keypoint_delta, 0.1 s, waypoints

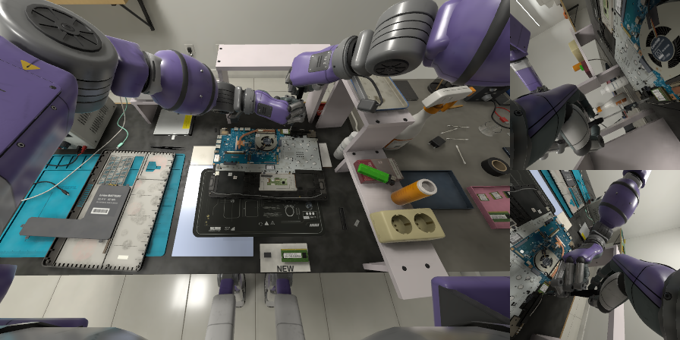R 123 301 392, 12 81 57, -98 1 20, 4, tips 13 37 123, 24 58 126, 6 54 124, -10 43 56. L 130 355 397, 82 14 55, -56 4 82, 8, tips 17 -31 106, 18 -64 108, 7 -43 74, -10 -40 66. Base. Head 0 63. Camera 500, 0 89 46, 100 0 0

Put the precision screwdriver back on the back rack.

R501505500498501500506501499t506523490i497485494m500494497r500499500 L526500473441500549447500567t499500500i500500500m500500500r500500499 B500500500 E500499
